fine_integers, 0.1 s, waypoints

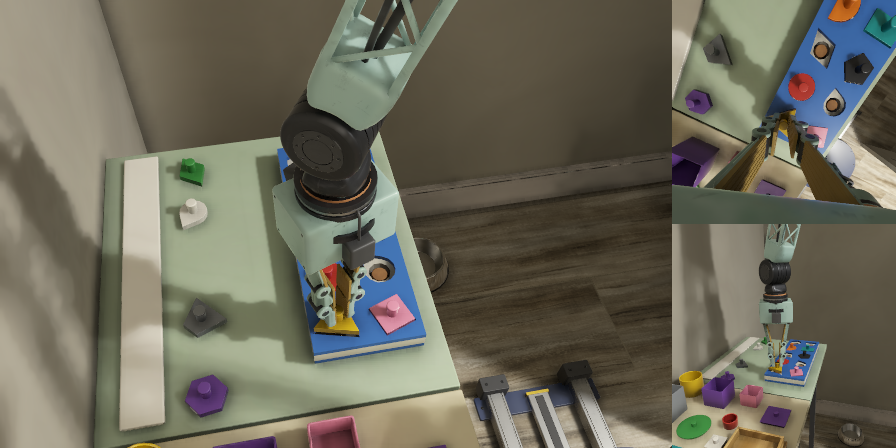R 552 -336 860, 0 0 -100, -94 -34 0, 15. Camera 639 133 1644, -11 -61 -79, -98 19 0
55225,-33562,86047,25708,-18056,0,1543

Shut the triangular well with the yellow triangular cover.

55237,-33571,84993,25710,-18052,17,1130
